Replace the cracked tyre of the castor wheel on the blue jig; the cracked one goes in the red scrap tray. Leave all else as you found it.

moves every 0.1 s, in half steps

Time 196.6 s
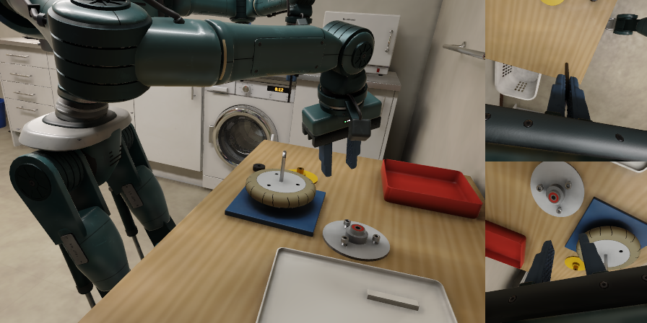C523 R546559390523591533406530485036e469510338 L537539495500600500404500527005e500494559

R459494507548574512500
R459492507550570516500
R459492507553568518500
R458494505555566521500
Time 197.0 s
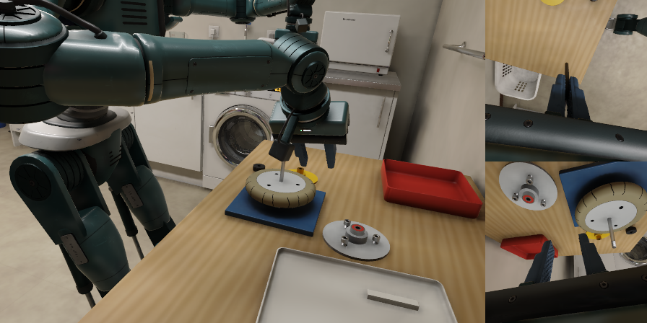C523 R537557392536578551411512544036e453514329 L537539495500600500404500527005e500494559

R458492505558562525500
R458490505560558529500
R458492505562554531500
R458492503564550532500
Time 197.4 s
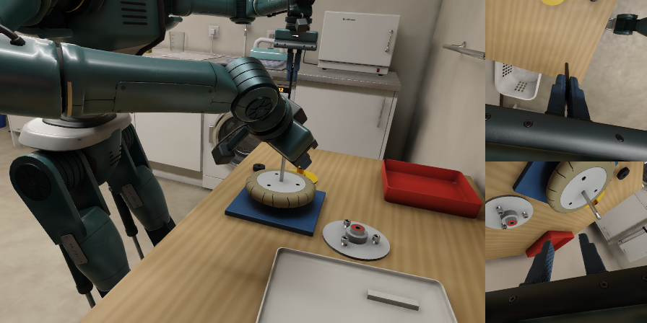C523 R528555393546560566440466573036e437514323 L537539495500600500404500527005e500494559

R458490503565546536500
R458490505567542538500
R460492505567536540500
R464496504570532542500
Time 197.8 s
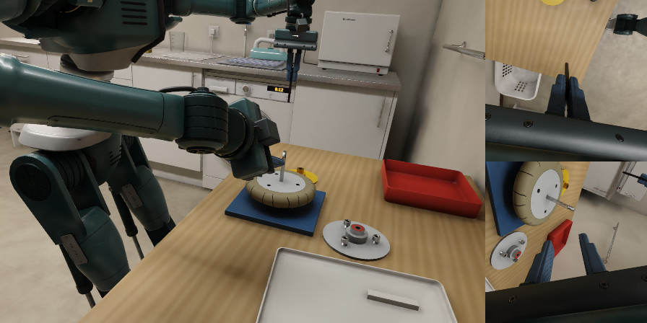C523 R519553393553538576478420555036e425512321 L537539495500600500404500527005e500494559

R468500504570528542500
R470510506563520540500
R475522507555514534500
R481546510532508518500
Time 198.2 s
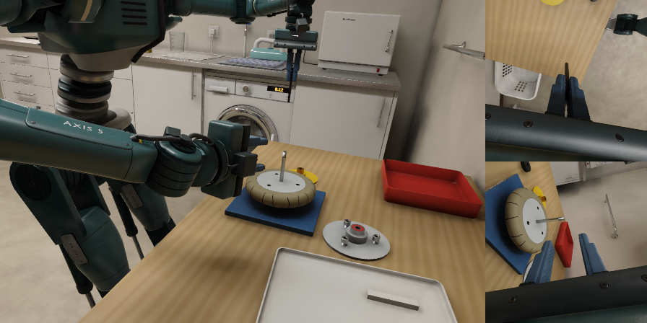C523 R513556394556520580507402519036e418517323 L537539495500600500404500527005e500494559

R489572511
R499584512
R506584513
R506572513
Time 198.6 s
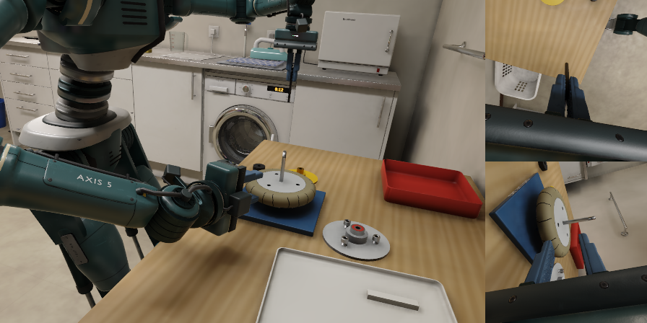C523 R513575397557517581509401514036e419530328 L537539495500600500404500527005e500494559

R505556509
R502532504
hold
R500500500500500502500
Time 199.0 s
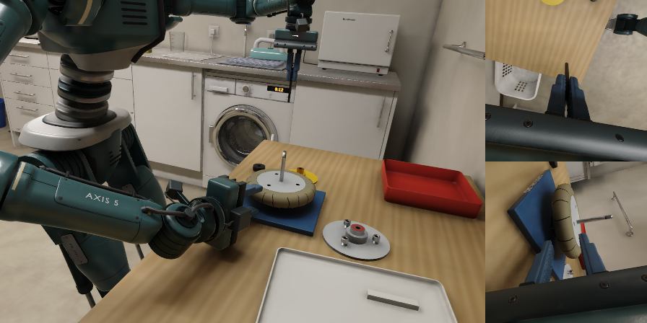C523 R513581398557517580510401514036e420535331 L537539495500600500404500527005e500494559

hold
hold
R511504507500500500494
R520506514
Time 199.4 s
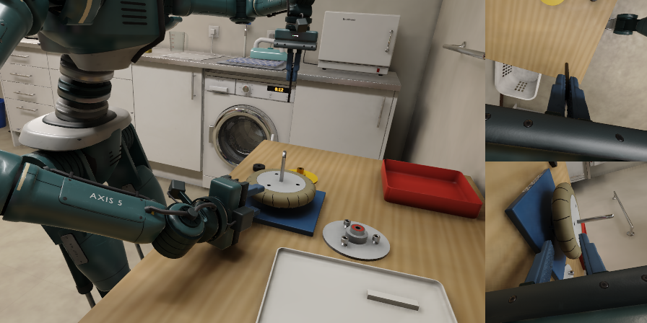C523 R515581399557517581510402514036e421535332 L537539495500600500404500527005e500494559

R520506518
R516504518
R512506519
R512504517
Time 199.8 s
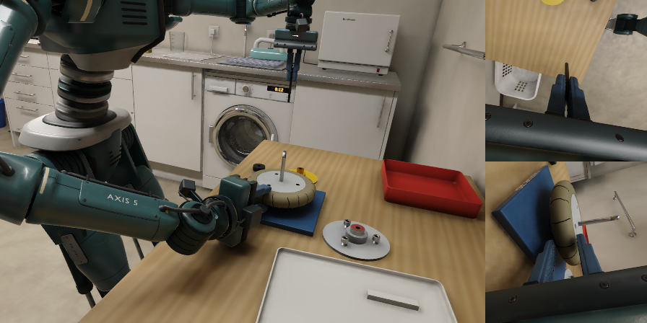C523 R518582402557517581510401514030e424538334 L537539495500600500404500527005e500494559

R507502509
R502500504
R500500500
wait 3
R498500498500500500470
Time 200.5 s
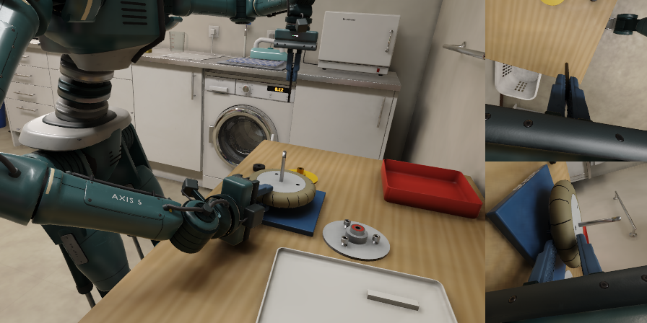C523 R519582404557517581510402514030e425539335 L537539495500600500404500527005e500494559

hold
hold
hold
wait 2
R500498500502500498500
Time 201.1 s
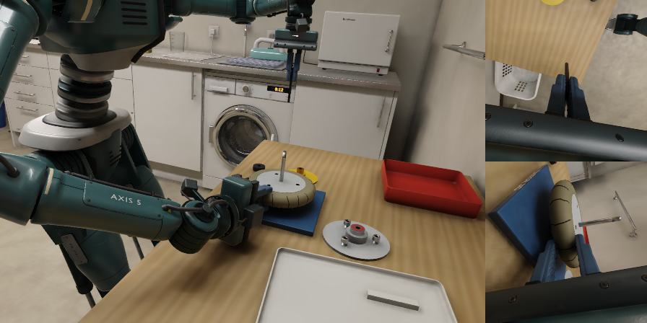C523 R519582404557517581510401514027e425539334 L537539495500600500404500527005e500494559

R500496500503500496500
R500492500507500495500
R500490500509500493500
R500492500511500493500
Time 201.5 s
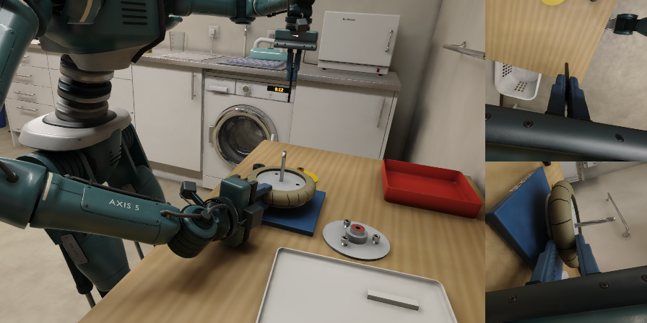C523 R519581404557511581506401509027e424541336 L537539495500600500404500527005e500494559

R500492500511500493500
R500492500509500493500
R500490500509500493500
R500492500507500495500
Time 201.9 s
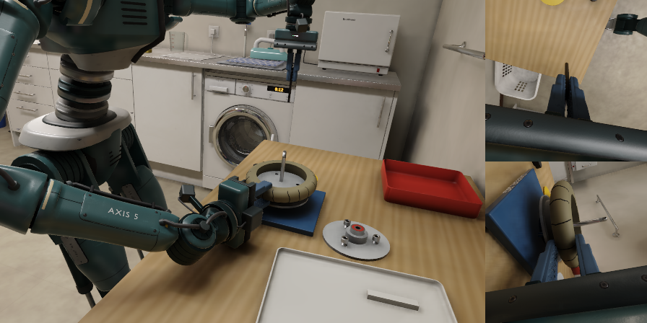C523 R519579403557503582501400502026e423544338 L537539495500600500404500527005e500494559

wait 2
R500498500
hold
R500496500502500498500
R500494500504500498500
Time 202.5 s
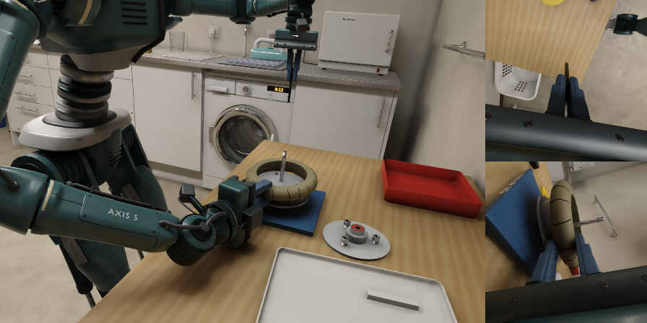C523 R519579403558501582500400501026e423544339 L537539495500600500404500527005e500494559

R500492500506500497500
R500488500506500497500
R500488500
R500488502
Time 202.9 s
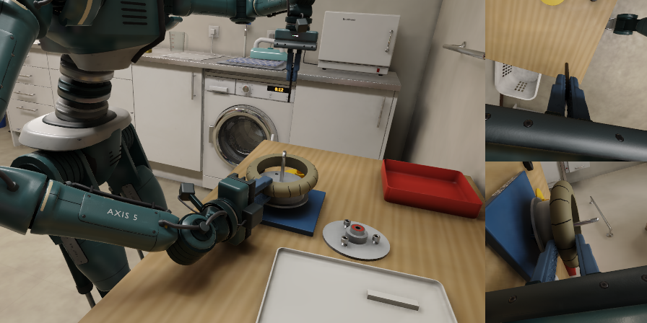C523 R519577403558498582499400499026e422544339 L537539495500600500404500527005e500494559

R500488502
R500488500
hold
hold
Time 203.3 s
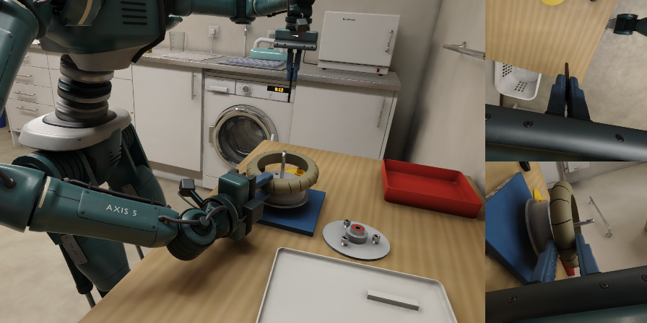C523 R519575403558499582499400499026e422543338 L537539495500600500404500527005e500494559

hold
R500476500
R500448500
R500416500
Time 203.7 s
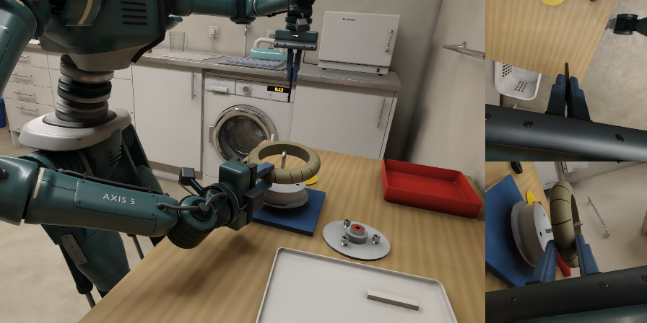C523 R519570403558499582499400499026e421541336 L537539495500600500404500527005e500494559

R506400503500500500500
R538416515
R574444527500500500500
R597472536
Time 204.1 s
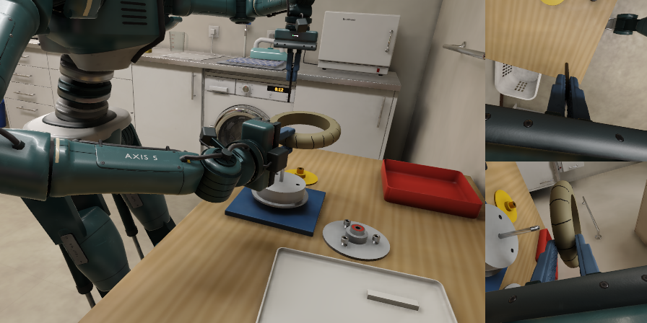C523 R530551408557500582500400500026e428535332 L537539495500600500404500527005e500494559

R608492541e603516534
R612500542e606514545
R612500542500500498500e603512554
R610502543e598508562
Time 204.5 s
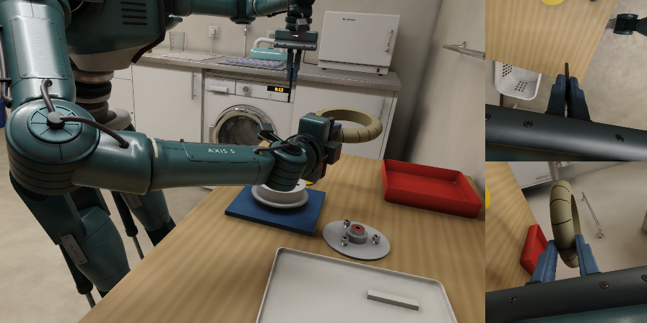C523 R554551417557499582499400500026e451538341 L537539495500600500404500527005e500494559

R604502541e591502567
R585500534e572498562
R559502523e550498548
R530502510e523500525
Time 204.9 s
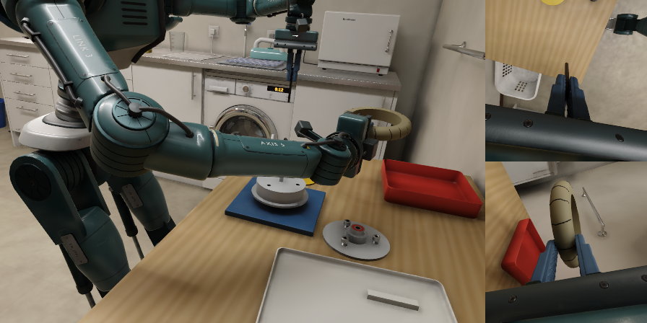C523 R569551423557499582500400500026e468537354 L537539495500600500404500527005e500494559

R508500503e505500507
Re498500500
hold
hold
R500500498 B500500501
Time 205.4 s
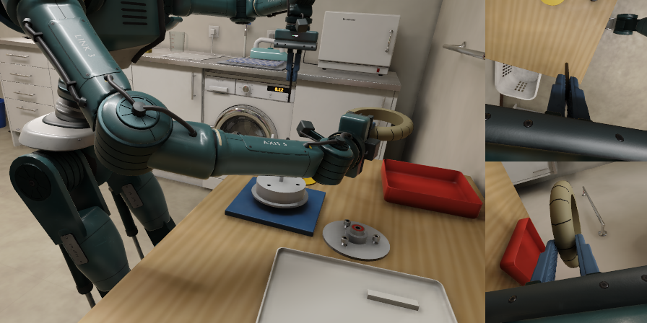C523 R571551424557500582500400500026e469537355 L537539495500600500404500527005e500494559

R500500496500502500500 B500500502
R499500492 B500500503
R497500490 B500500504
R497498488502502500500 B500500506
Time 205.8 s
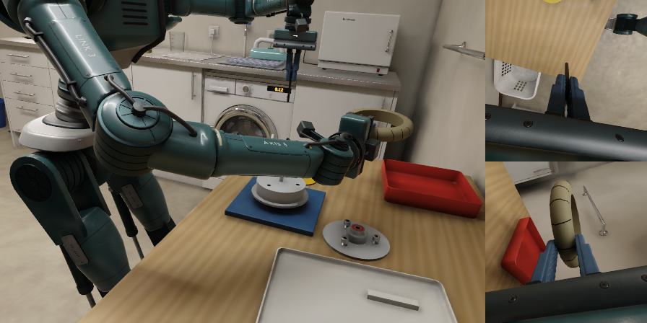C523 R571551423557500582500400500026e469537354 L537539496500600500404500526005e499494560

R496498486502504500500 B500500507
R496498482 B500500508
R495498478500504498500 B500500510
R495498478500504498500 B500500511
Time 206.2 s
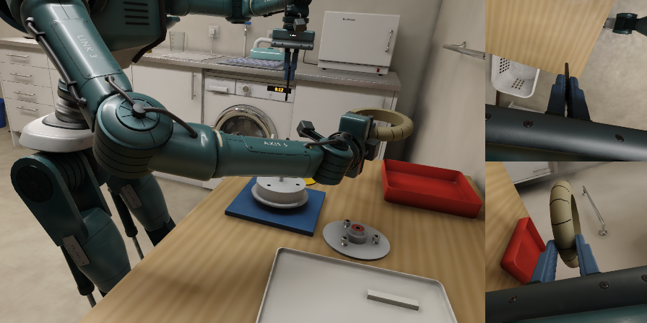C523 R571551424558500582500400500026e469537353 L536539499500600500403500524005e496494562

R493500477502504500500 B500500512
R493500473502506500500 B500500513
R492498471500506500500 B500500514
R494498468500506500500 B500500515
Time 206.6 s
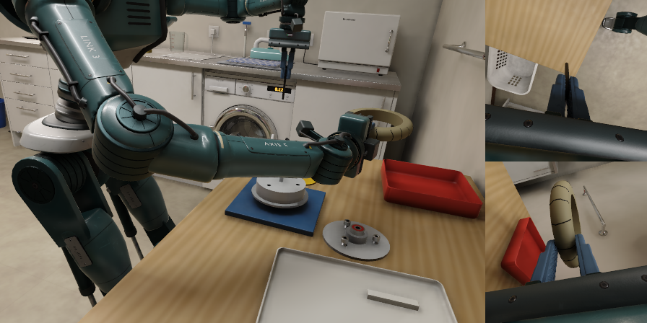C523 R571551424558500582500400500026e470537352 L534539504500600500402500520005e492494565

R494498467502506500500 B500500516
R492500465502506498500 B500500517
R491498463502508498500 B500500518
R491498461500508500500 B500500519
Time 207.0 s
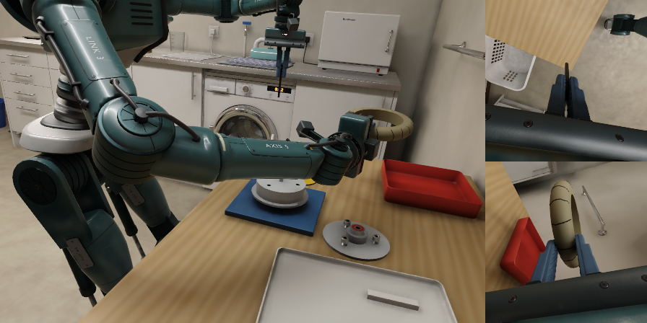C523 R571551424558500582500400500026e470538350 L531539510500600500401500514005e486494568

R489500459500508500500 B500500520
R491498457502508500500 B500500521
R491498457502508500500 B500500521
R490498455500508498500 B500500522
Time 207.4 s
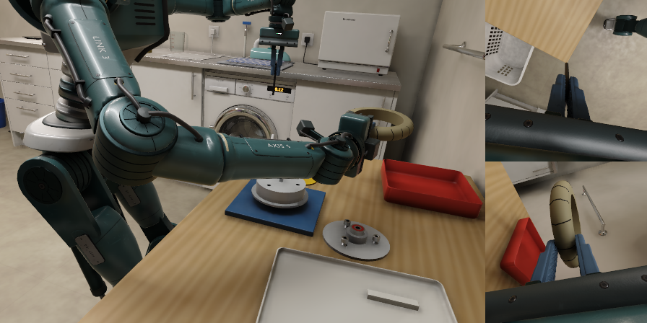C523 R571551424558500582500400500026e471537348 L528539516500600500400500509005e479494572

R488500453500508498500 B500500523
R488498453502508500500 B500500523
R490498453502510500500 B500500523
R490500451500510500500 B500500524
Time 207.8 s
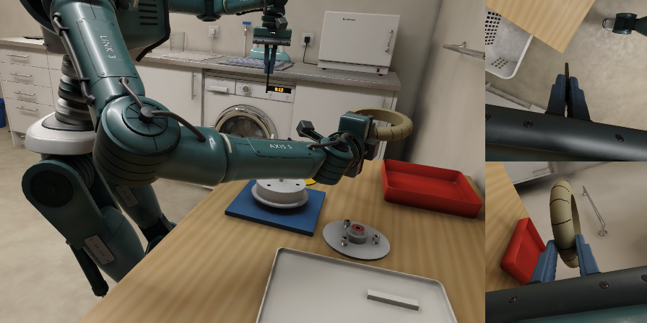C523 R571551424558500582500400500026e472537347 L522539525500600500400500501005e470494576

R488498451500508500500 B500500524
R488498449502508500500 B500500524
R488500449502510498500 B500500524
R488500449500510498500 B500500525
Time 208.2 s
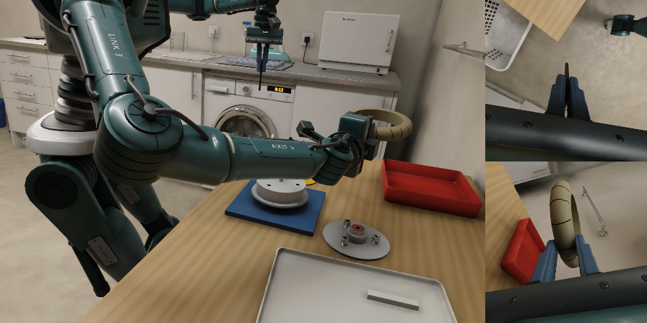C523 R570551424557500582499400500026e473535345 L517539532500600500400500493005e461494580

R490498451500510500500 B500500525
R490498451502510500500 B500500525
R490498451502510500500 B500500524
R488498451500508500500 B500500524
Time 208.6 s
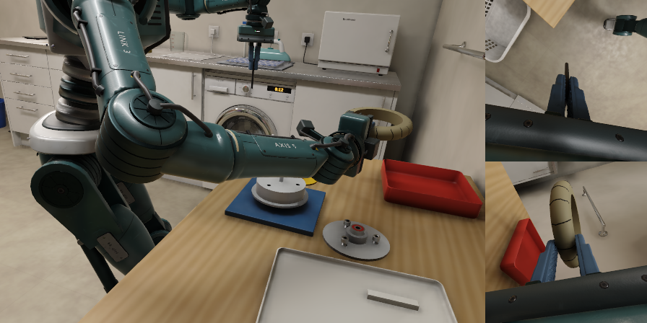C523 R571551424558500582500400500026e475534344 L511539540500600500401500486005e451494583

R488498451500508498500 B500500524
R490498451502510498500 B500500524
R490498453502510500500 B500500523
R490500455500508500500 B500500522
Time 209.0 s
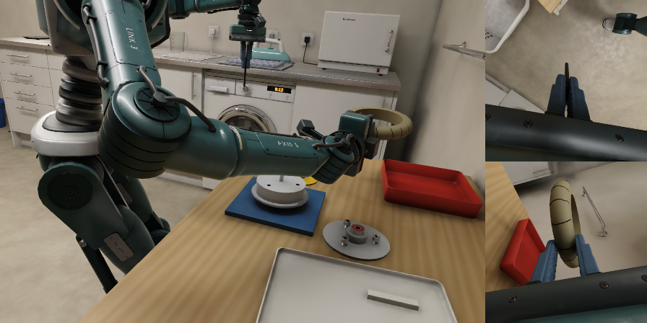C523 R571551424557500582500400500026e476532343 L505539545500600500402500479005e442494585

R490500455500508500500 B500500522
R490498455502508500500 B500500522
R491498457502508498500 B500500521
R491498461502508498500 B500500520
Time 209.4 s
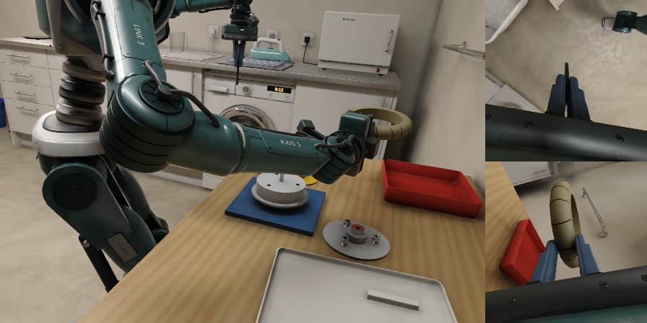C523 R571551424557500582499400500026e477530343 L498539552500600500404500472005e433494586

R491500463500508500500 B500500519
R491500463500508500500 B500500519
R491498463502506500500 B500500518
R492498467502506500500 B500500517
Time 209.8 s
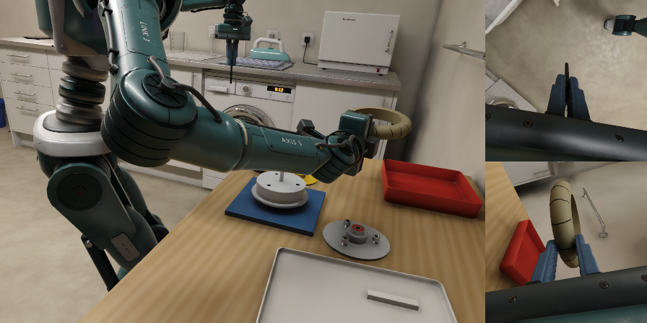C523 R571551425557500582500400500026e477529344 L493539555500600500405500467005e425494587

R494498468500506500500 B500500516
R494500470500506500500 B500500515
R495500472502504498500 B500500513
R495498474502504498500 B500500512
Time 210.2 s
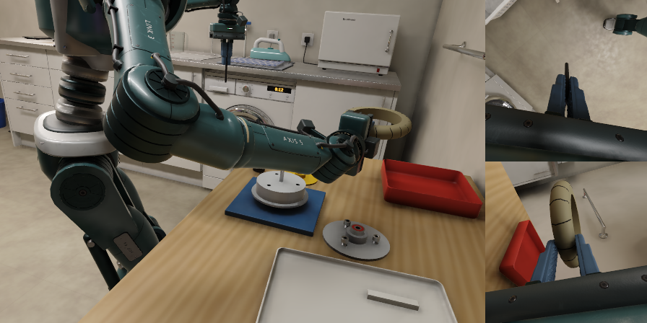C523 R571551425557500582500400500026e478528344 L488539559500600500407500463005e419494587

R495498476502506500500 B500500511
R496498480 B500500510
R496498482500504500500 B500500509
R498500484 B500500508
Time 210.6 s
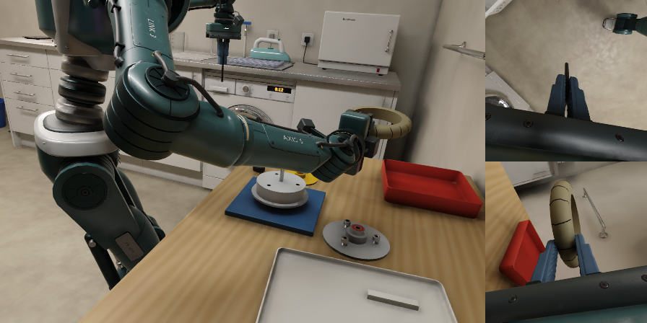C523 R571551425557500582500400500026e478527345 L485539561500600500408500460005e415494587

R498500486502502498500 B500500507
R499500490502502498500 B500500505
R497498492 B500500504
R497498494
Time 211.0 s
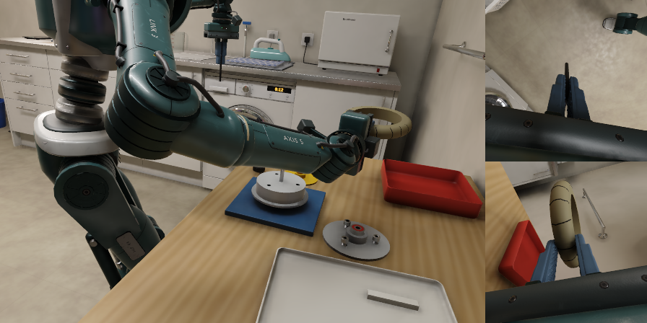C523 R571551425557500582499400500026e478527345 L483539562500600500409500458005e413494587

B500500501
hold
hold
R504500501500502500500
R523504507497508504500
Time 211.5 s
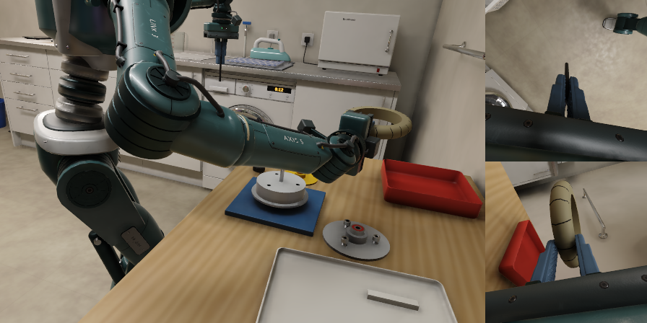C523 R571551425557500582500400500026e478527345 L483539562500600500409500458005e413494587

R546510516491516511500
R573516523484524516500
R590520529480530521500
R592520527480532521500
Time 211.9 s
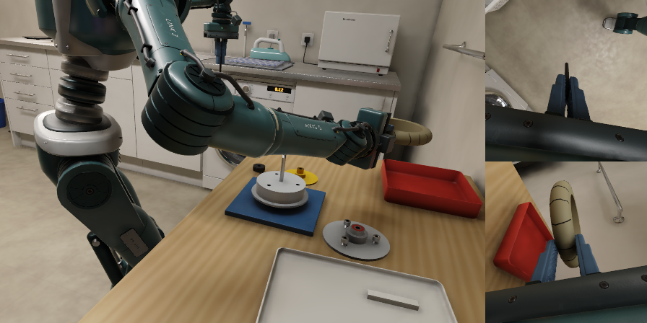C523 R586555430569516571513401510026e489526349 L483539562500600500409500458005e413494587

R583516522482530518500
R577514517484528516500e572486541
R566512516486524514500e558496543
R554512515489518511500e545504541
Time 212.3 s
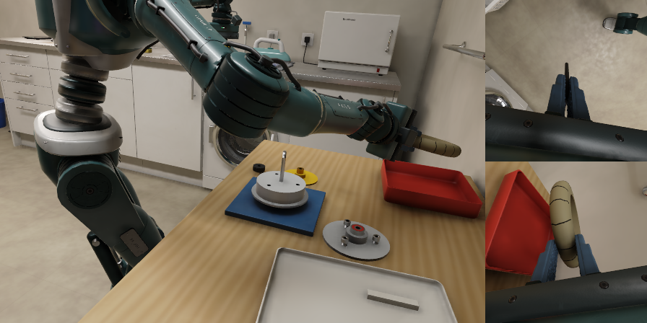C523 R603558435579534552529406517026e505523358 L483539562500600500409500458005e413494587

R530506510493510505500e525506525
R508500503498504500500e507504509
Re500502502
R500498500
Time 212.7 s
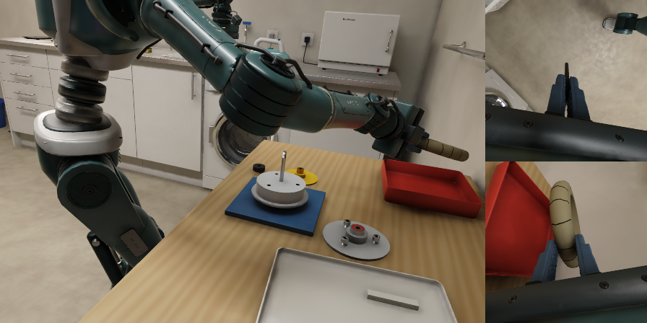C523 R607559436580537547532407519026e508524361 L483539562500600500409500458005e413494587

hold
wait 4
R500496500
hold
R500498500
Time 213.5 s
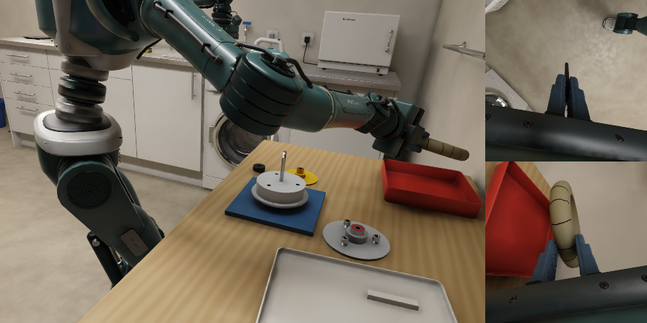C523 R607559436580537547532407519026e508523361 L483539562500600500409500458005e413494587

hold
R502512498
R501536494
R501554494
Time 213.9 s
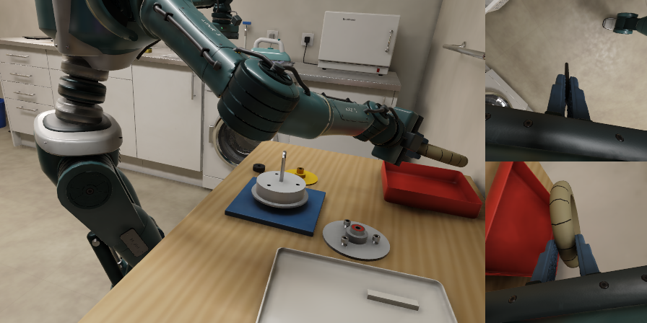C523 R607564436580537547532407519026e507526362 L483539562500600500409500458005e413494587

R501562494
R501558496
R500554498
R502534504497500506510
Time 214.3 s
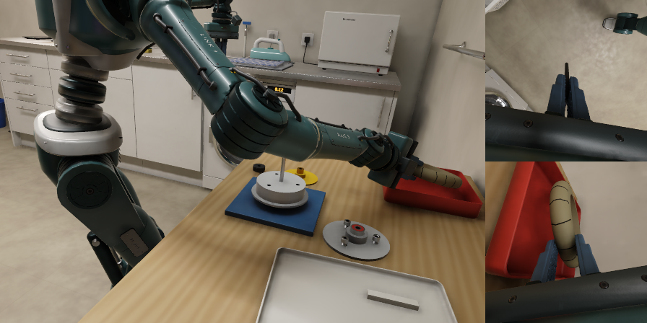C523 R607576435580537547532407519026e505534366 L483539562500600500409500458005e413494587

R507506505490500515506
R510490503487500522512
R506500499485500526500
R503510496483502528509e538452513
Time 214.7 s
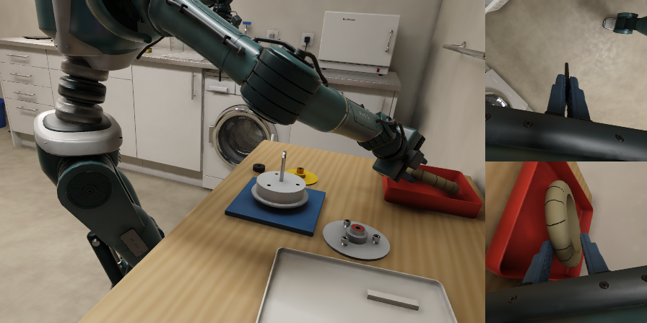C523 R609577436572555542548417528044e515521367 L483539562500600500409500458005e413494587

R501514496482502531500e533464520
R498518498480500533500
R498520498480500533500
R496522500482500534500
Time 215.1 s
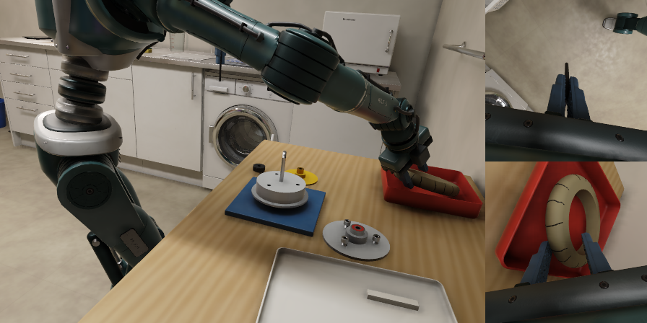C523 R609581436556577532566436539044e521516372 L483539562500600500409500458005e413494587

R496522500482500534500
R498520498480500533503
R498518498480500533500
R498512498487500524500
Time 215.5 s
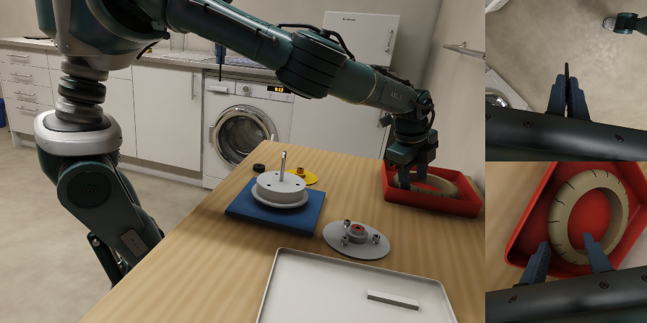C523 R608585436534592521579460547047e527516384 L483539562500600500409500458005e413494587

R498506498493500511500
hold
hold
hold
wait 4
